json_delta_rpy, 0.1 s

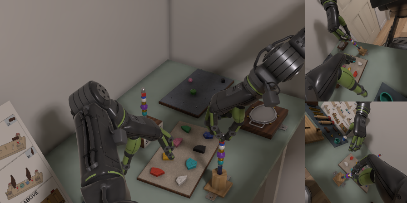R 408 -71 171, -1 1 -100, 90 43 -1, 1, tips 15 40 123, 23 52 124, 6 61 126, -10 43 57, -22 42 51. L 517 81 137, -2 0 -100, 42 91 -1, 96, tips 15 12 123, 21 -106 124, 4 -106 125, -13 -107 122, -28 -104 102. Base. Camera 52 590 789, 54 -62 -57, -77 -64 -3

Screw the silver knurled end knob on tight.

{"right": {"position": {"x": -0.2, "y": 0.1, "z": -0.3}, "rotation": {"roll": -0.3, "pitch": 0.2, "yaw": -10.6}, "grip": 0.00}}
